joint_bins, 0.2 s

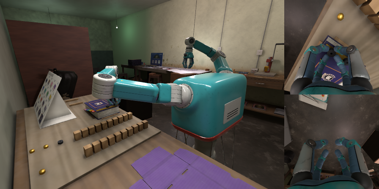R joints 110 76 -61 101 121 -115 86, 389 -292 274, 0 -1 -100, 89 -46 0, 28, tips 0 -21 123, 21 0 123, 0 21 124, -21 0 123. L joints 77 90 -61 107 -76 94 -147, 427 409 83, -1 -1 -100, -100 6 1, 21, tips 0 17 122, 17 0 123, 0 -17 123, -17 0 122. Torso joints 329. Base. Camera -369 755 410, 78 -56 -30, -59 -81 -1

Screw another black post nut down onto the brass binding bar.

128 128 128 128 128 128 128 57 128 128 128 128 128 128 128 128 128 128 128 128 128 128 128 128 128 128 128 48 128 129 128 129 128 128 128 127 128 127 128 128 128 128 128 128
